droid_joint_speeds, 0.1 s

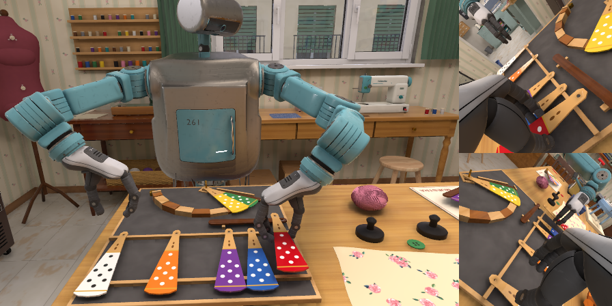R joints 89 37 -72 71 109 -77 -60, 579 -174 102, 0 1 -100, 0 100 1, 42, tips 15 18 125, 22 75 125, 4 75 126. L joints 83 29 -68 58 103 -76 -67, 609 163 53, 0 0 -100, -2 100 0, 28, tips 15 -22 125, 21 -63 126, 4 -66 125. Torso joints 225. Base. Camera 1112 49 385, -95 3 -30, 3 100 -1

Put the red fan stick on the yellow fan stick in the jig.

[0.00, -0.01, 0.00, -0.02, 0.00, 0.00, -0.01, 0.56, 0.000, 0.000, 0.000, 0.000, 0.000, 0.000, 0.000, 0.000, 0.000, -0.21, 0.45, -0.07, 1.48, -0.40, 0.50, 1.24, 0.87, 0.000, 0.000, 0.000, 0.000, 0.000, 0.000, 0.000, 0.000, 0.000, 0.000, 0.000, 0.000, 0.00]
